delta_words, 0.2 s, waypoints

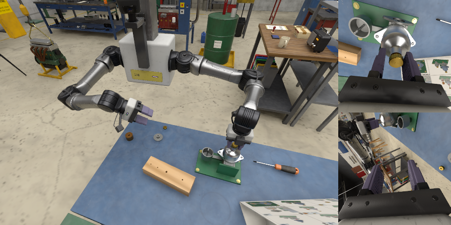R -109 495 494, 87 49 -6, -49 87 3, 52. L 279 595 412, 0 100 0, 96 0 -27, 36. Base. Camera 787, -2 69 73, 100 2 0

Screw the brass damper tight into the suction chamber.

R right 0 L right 1 near 1 ccw 25 B500500500
